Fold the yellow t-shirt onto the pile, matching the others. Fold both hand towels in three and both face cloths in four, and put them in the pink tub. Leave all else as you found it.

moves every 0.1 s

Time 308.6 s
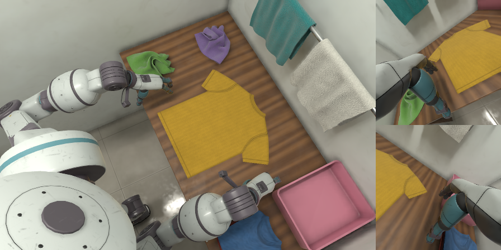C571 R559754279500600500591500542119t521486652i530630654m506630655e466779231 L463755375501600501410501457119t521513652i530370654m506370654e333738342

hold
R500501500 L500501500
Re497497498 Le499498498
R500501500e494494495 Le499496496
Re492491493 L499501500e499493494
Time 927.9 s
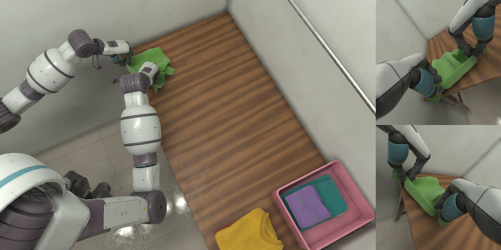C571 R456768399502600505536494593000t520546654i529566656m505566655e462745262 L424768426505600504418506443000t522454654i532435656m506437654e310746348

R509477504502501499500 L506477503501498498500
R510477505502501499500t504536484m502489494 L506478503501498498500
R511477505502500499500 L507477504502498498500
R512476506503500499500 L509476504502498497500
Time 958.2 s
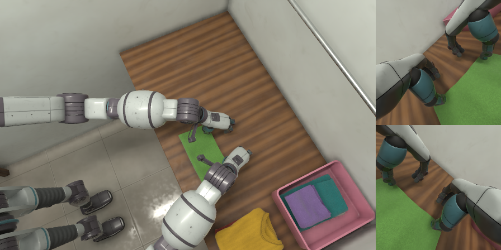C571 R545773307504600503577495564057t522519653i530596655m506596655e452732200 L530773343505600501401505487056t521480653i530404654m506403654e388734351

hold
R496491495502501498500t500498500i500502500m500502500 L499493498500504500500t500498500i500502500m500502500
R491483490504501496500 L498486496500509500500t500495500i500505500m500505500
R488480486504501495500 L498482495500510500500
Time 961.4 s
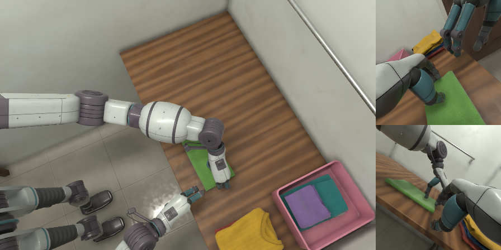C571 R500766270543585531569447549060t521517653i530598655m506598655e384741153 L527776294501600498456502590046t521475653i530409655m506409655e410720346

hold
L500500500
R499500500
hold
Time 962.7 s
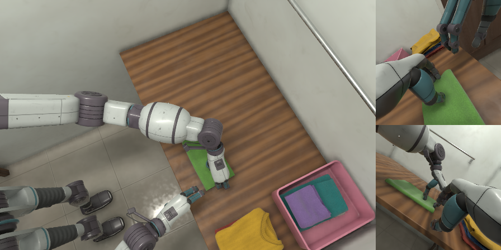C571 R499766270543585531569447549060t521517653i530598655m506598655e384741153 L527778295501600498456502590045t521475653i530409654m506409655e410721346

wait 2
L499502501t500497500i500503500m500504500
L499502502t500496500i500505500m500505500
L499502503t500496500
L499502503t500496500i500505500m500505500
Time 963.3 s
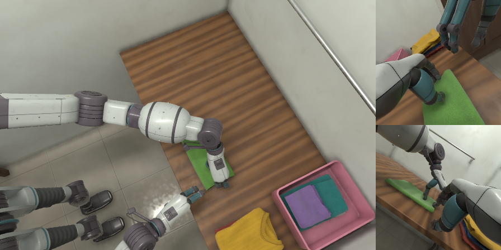C571 R499766270543585531569447549060t521517653i530598655m506598655e384741153 L526778296501600498456502590039t521472653i530413655m506413654e409721346

L499502503499500500500t500496500i500505500m500505500
L498502503i500505500m500505500
L498503503t500496500i500505500m500505500
L499502503t500496500i500505500m500505500
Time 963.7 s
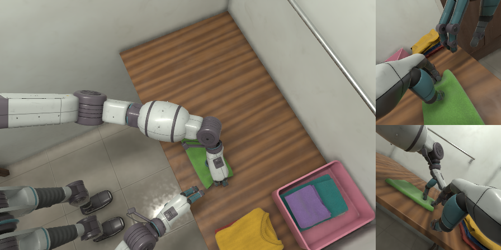C571 R499766270543585531569447549060t521517653i530598655m506598655e384741153 L526778297501600497456503590030t521468653i530418655m506419654e409721347

L499502503i500505500m500505500
L499502503499500500500t500496500i500505500m500505500
L499503504t500496500i500505500m500505500
L499503504t501496500i500506500m500505500
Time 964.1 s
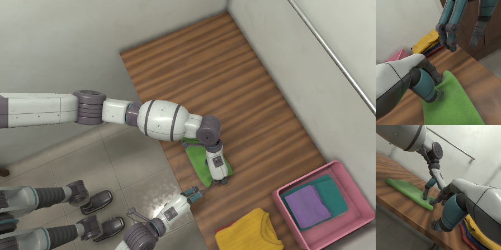C571 R500766270543585531569447549060t521517653i530598655m506598655e384741153 L525778297502600496457504590021t521465653i530423655m506424654e408722347

L498502504t500496500i500506500m500505500
L498502504499500499500t500496500i500506500m500505500
L499503504t500496500i500506500m500505500
L499503503t500495500i500507499m500506499
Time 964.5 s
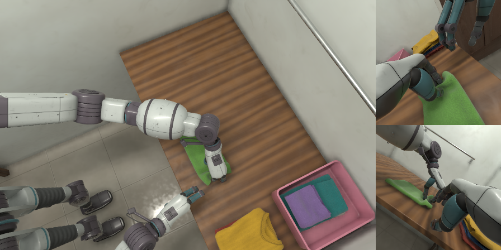C571 R499766270543585531569447549060t521517653i530598655m506598655e384741153 L525778299503600495457505590011t521460653i530429656m506429655e407722348

L499503503t500495500i500508499m500506499
L499503504t500494500i500509499m500506499
L499503504t501493498i500507497m500504498
L499504503t502479494i499516494m500508496
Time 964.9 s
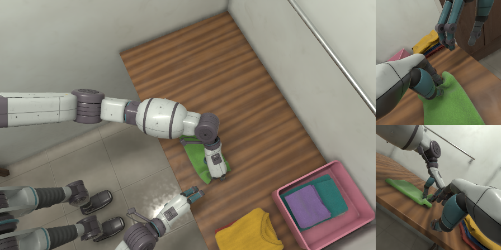C571 R499766270543585531569447549060t521517653i530598655m506598655e384741153 L524778299503600495457505590007t521460654i530433656m506431656e406722349

L499504502t503468488i499523490m501512494
Lt504465486i499525489m501513494
Lm501513494
hold
hold
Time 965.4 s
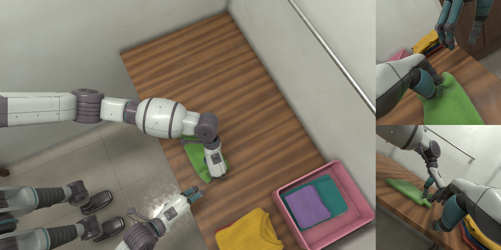C571 R499766270543585531569447549060t521517653i530598655m506598655e384741153 L524778300503600495457505590003t521457653i529434656m505433655e406722349

Li500525489
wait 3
L499497501501500501500
L499491502502500502500
L500487502503500501500
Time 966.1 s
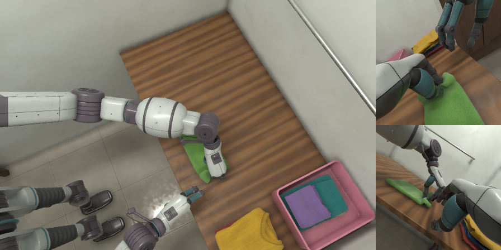C571 R499766270543585531569447549060t521517653i530598655m506598655e384741153 L524777300502600496457504590003t521457653i529434656m505434655e406722350

L500485502502500501500e504493508
L499485503502500501500
L498485505
L497486506
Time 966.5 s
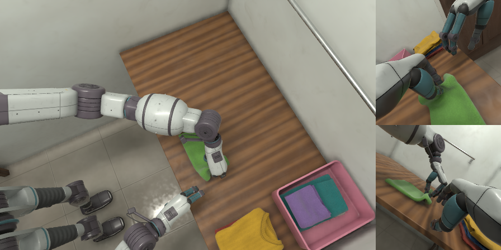C571 R500766270543585531569447549060t521517653i530598655m506598655e384741153 L523770302501600500457500590003t521457653i529434656m505434655e407719353

L496485507498500500500
L495486509497500499500
L495487511497500499500
L494487513497500499500
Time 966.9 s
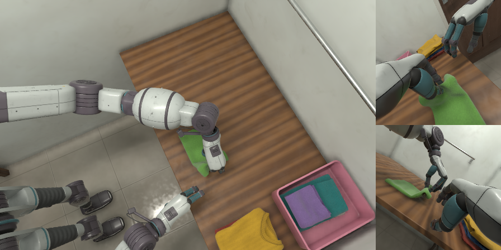C571 R500766270543585531569447549060t521517653i530598655m506598655e385741153 L522764305502600497456504590003t521457653i529434656m505434655e405719357

L493487514496500499500
L493491516495500498500
L493495516495500498500
L492500514494500498500
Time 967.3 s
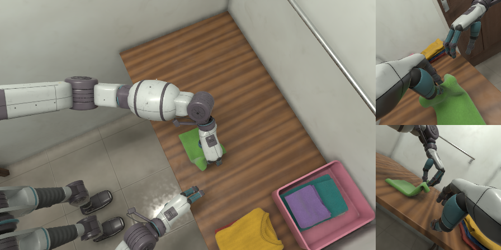C571 R500766270543585531569447549060t521517653i530598655m506598655e384741153 L519760311505599491457511590003t521457653i529434656m505434655e400720361

L493502514494500497500
L493505514494500497500
L494505514494500497500
L494506514493500497500
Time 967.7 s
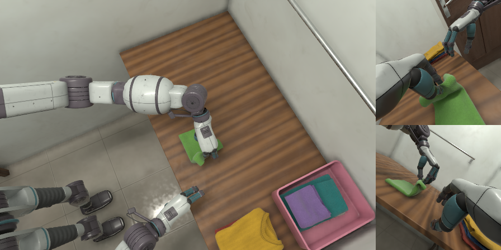C571 R500766270543585531569447549060t521517653i530598655m506598655e384741153 L516760316509598483457519588003t521457653i529434656m505434655e394723364

L493508513493500498500
L493510513494500498500
L494510513494500497500
L494512513494500497500
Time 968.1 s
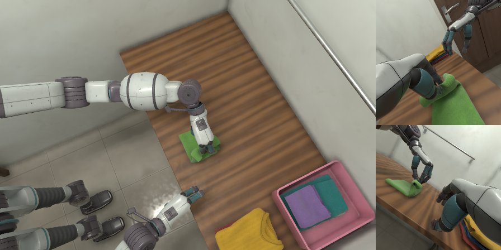C571 R500766270543585531569447549060t521517653i530598655m506598655e385741153 L514764322513595473458530586003t521456653i529433656m505434655e389726364

L494512513495500498500m502512494
L494511511496500498500
L495511510496500498500
L495511510496500498500
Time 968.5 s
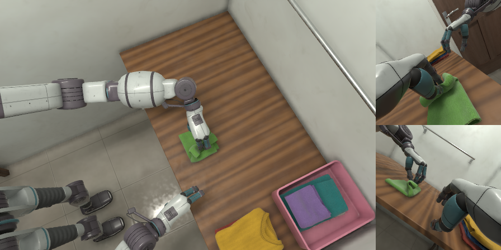C571 R500766270543585531569447549060t521517653i530598655m506598655e385741153 L512768326516593467459536584003t522456653i529433656m507433655e385728364

L496510509497500498500
L497507505498500499500
hold
L500500500
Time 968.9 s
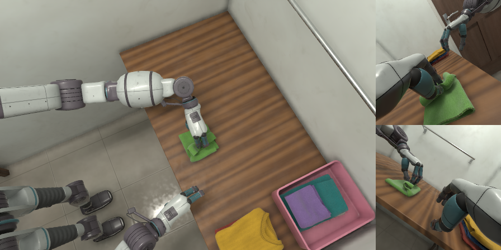C571 R500766270543585531569447549060t521517653i530598655m506598655e384741153 L510772329518591463460541582003t522456653i529433656m507433655e384729364

hold
Lt503468487i499525489m500512494
L500500499502500501500t502481493i500513495m499503497
L500500499504500502500t500505499i500487500m499487499
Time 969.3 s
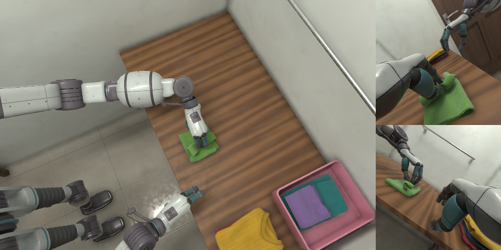C571 R500766270543585531569447549060t521517653i530598655m506598655e384741153 L510772329517592465460539583003t522456653i530433656m506432656e384729364

L501500499504500502500t499522500i500473500m500473499
L500500499504500502500t499526500i499472498m500474499
L500499499504500502500t500522501i500480498
L500499499505500502500t500508500i500493499m500494500
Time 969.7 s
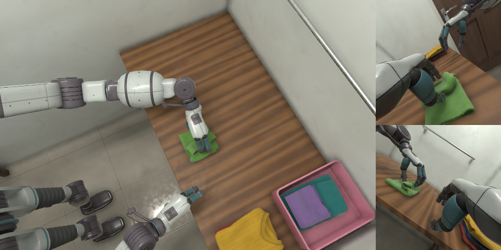C571 R500766270543585531569447549060t521517653i530598655m506598655e384741153 L510771329514594470459533585054t521479653i530405654m506405654e385728365

L500500498505500502500
L501500499505500502500
L501499499504500502500t500499500
L500499499504500502500
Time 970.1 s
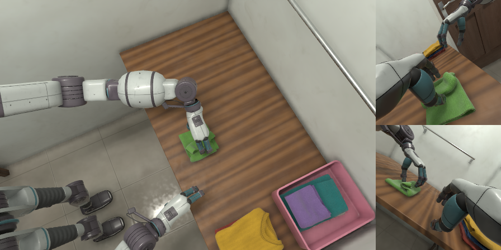C571 R500766270543585531569447549060t521517653i530598655m506598655e384741153 L510771329512597477458526587057t521481653i530404655m506404654e386726366

L500500499505500503500
L500500499505500502500
L500499498504500502500
L500500499504500502500
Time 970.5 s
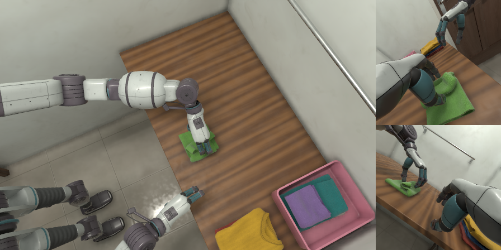C571 R500766270543585531569447549060t521517653i530598655m506598655e384741153 L510772328508598483457519588056t521480653i530404655m506404654e387725367

L501499499505500502500
L500500499505500502500
L500501498504500502500
L500501499504500502500
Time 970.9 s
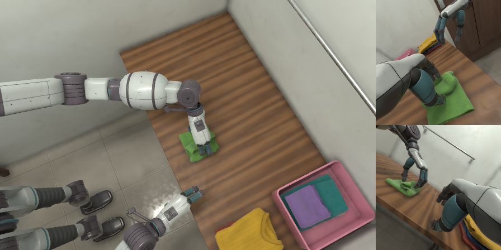C571 R500766270543585531569447549060t521517653i530598655m506598655e384741153 L510772328505599490457511589056t521480653i530404655m506404654e389724367

L500502500504501502500
L499504502504500502500
L498504504
L497503505502500501500
